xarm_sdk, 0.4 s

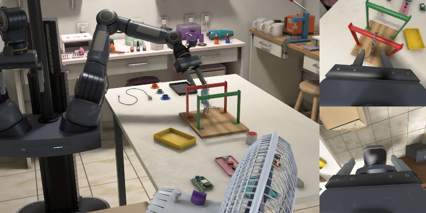R 445 12 1078, 0 0 -100, 0 -100 0, 110. L 68 652 940, 61 36 -71, 51 -86 0, 46. Camera 1861 317 1525, -93 9 -35, 11 99 -3
right.set_servo_cartesian([444.7, 11.7, 1077.8, 179.9, 0.1, 0.1])
right.set_gripper_position(850)
left.set_servo_cartesian([67.7, 652.3, 939.9, -179.9, -45.1, 30.4])
left.set_gripper_position(357)

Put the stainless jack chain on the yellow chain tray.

right.set_servo_cartesian([444.8, 11.5, 1077.9, 180.0, 0.0, 0.1])
left.set_servo_cartesian([80.3, 659.1, 926.8, -180.0, -45.0, 30.9])
